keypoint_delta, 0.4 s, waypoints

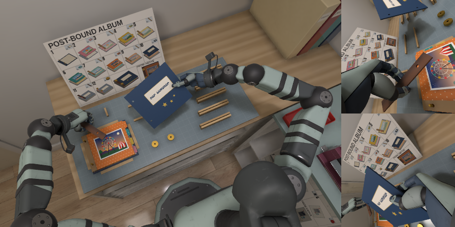R 17 746 405, -91 3 -41, -25 74 62, 0, tips 12 34 104, 17 45 106, 3 45 105, -10 46 103. L -308 829 277, 0 100 0, -55 0 -84, 21, tips 14 -23 104, 20 -56 105, 6 -56 105, -8 -36 48. Base. Camera 952, 1 93 37, 100 -1 0

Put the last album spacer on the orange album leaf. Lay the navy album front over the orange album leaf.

R427535442499492503502507498t502514494i500492497m500496498r499499500 L496495469503499516498499481t500494499i500504499m500502499r500500500 B500500500
